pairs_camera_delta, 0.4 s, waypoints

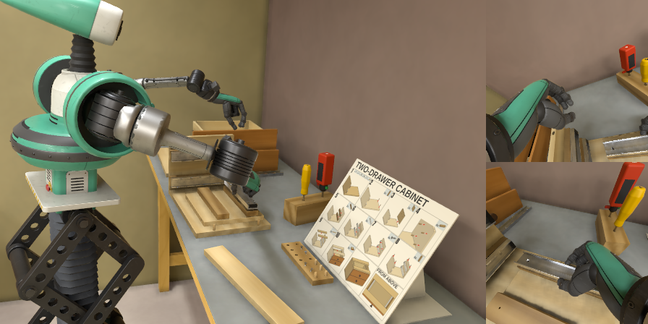R -6 103 1590, -32 63 71, 92 3 39, 18, tips 15 24 124, 15 69 125, 7 45 63, -10 43 56, -22 42 50. L -19 -135 1673, 26 93 28, -83 36 -43, 12, tips 16 -33 125, 24 -61 125, 7 -60 125, -10 -40 66, -21 -39 60. Base. Camera 646, 5 -95 -30

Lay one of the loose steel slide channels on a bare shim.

R: position x=+0 y=+7 z=+2 rotation rx=-1.2 ry=-0.3 rz=+0.8 grip=-15 thumb thumb_x=+2 thumb_y=+22 thumb_z=-6 index index_x=+3 index_y=-22 index_z=-7 middle middle_x=+0 middle_y=+0 middle_z=+0 ring ring_x=+0 ring_y=+0 ring_z=+0 little little_x=+1 little_y=-1 little_z=+1 | L: position x=+0 y=+0 z=+0 grip=+1 thumb thumb_x=+0 thumb_y=+0 thumb_z=+0 index index_x=+0 index_y=+0 index_z=+0 middle middle_x=+0 middle_y=+0 middle_z=+0 ring ring_x=+0 ring_y=+0 ring_z=-1 little little_x=+0 little_y=+0 little_z=+0 | base forward=+0 left=+0 turn_left=+0.0
